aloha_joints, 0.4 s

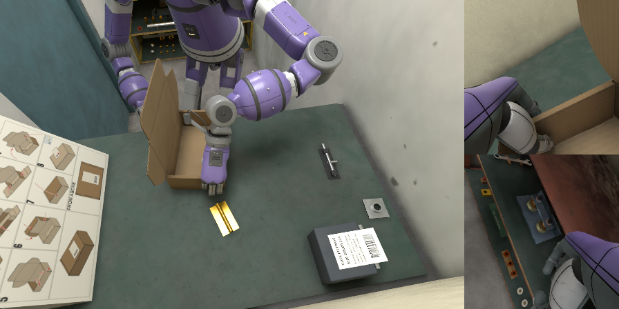R joints 31 29 -60 88 14 -45 -6, 310 -101 575, 0 -33 -94, 50 82 -28, 16, tips 17 25 106, 17 69 108, 6 44 74, -10 40 66. L joints 80 63 -70 113 38 -66 80, 532 254 906, 6 -16 -98, -94 -34 0, 8, tips 15 -32 125, 21 -55 126, 4 -57 125, -13 -57 121. Torso joints 446. Base. Camera 791 442 1557, -49 -20 -85, -34 94 -3
[1.405, 1.098, -1.229, 1.967, 0.669, -1.145, 1.396, 0.09, 0.015, -0.032, 0.125, 0.021, -0.055, 0.126, 0.004, -0.057, 0.125, -0.013, -0.057, 0.121, 0.541, 0.515, -1.041, 1.527, 0.247, -0.788, -0.104, 0.17, 0.017, 0.025, 0.106, 0.017, 0.069, 0.108, 0.006, 0.044, 0.074, -0.010, 0.040, 0.066, 0.446, 0.000, 0.000, 0.000]

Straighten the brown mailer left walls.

[1.422, 1.085, -1.238, 1.926, 0.750, -1.038, 1.206, 0.00, 0.016, -0.043, 0.121, 0.021, -0.049, 0.123, 0.004, -0.053, 0.125, -0.013, -0.058, 0.121, 0.541, 0.515, -1.041, 1.527, 0.245, -0.787, -0.104, 0.16, 0.017, 0.026, 0.106, 0.016, 0.069, 0.108, 0.006, 0.044, 0.074, -0.010, 0.040, 0.066, 0.446, 0.000, 0.000, 0.000]
